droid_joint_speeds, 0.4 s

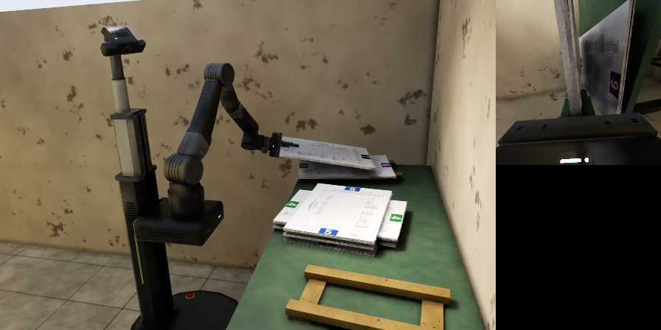R joints -72 46 89 77 -64 -134, 430 462 973, 97 16 -17, -17 -3 -99, 10. Torso joints 433. Base. Camera 777 -1440 1562, -28 90 -33, 96 28 -6

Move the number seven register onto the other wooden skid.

[0.10, -0.09, 0.29, -0.17, -0.02, 0.24, 1.00, 0.000, 0.000, 0.000, 0.000]
